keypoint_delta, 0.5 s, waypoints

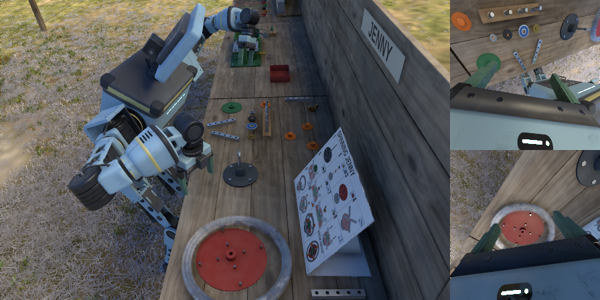R -149 736 781, 0 100 0, 64 0 77, 110. L 42 667 1498, -16 90 -41, -41 -44 -80, 110. Base. Camera 1811, -5 62 78, 100 8 0

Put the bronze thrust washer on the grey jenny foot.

R501499501 L498535488456463499492497449 B499500500
